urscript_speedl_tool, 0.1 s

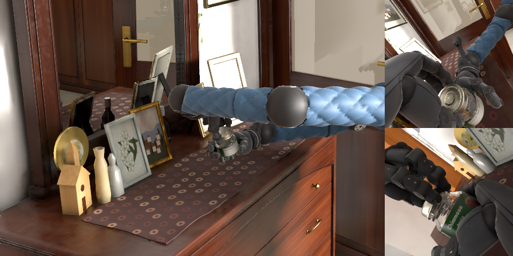R 67 576 1637, -4 -4 -100, -100 8 4, 58, tips 17 13 123, 28 93 125, 6 80 124, -13 39 67. L 50 534 1658, 24 92 30, -32 37 -87, 41, tips 17 -19 123, 26 -78 125, 6 -76 124, -14 -43 56. Camera 688, -2 30 95, 100 5 0

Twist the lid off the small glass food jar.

speedl(in_tool([0.000, 0.000, 0.000, 0.00, 0.00, 0.00]), a=5) # right
rq_move(102) # right
set_thumb([0.000, 0.000, 0.000]) # right
set_index([0.000, 0.000, 0.000]) # right
set_middle([0.000, 0.000, 0.000]) # right
set_ring([0.000, 0.000, 0.000]) # right
speedl(in_tool([-0.001, -0.007, 0.002, -0.09, -0.01, -0.01]), a=5) # left
rq_move(186) # left
set_thumb([0.000, 0.000, 0.000]) # left
set_index([0.000, 0.000, 0.000]) # left
set_middle([0.000, 0.000, 0.000]) # left
set_ring([0.000, 0.000, 0.000]) # left
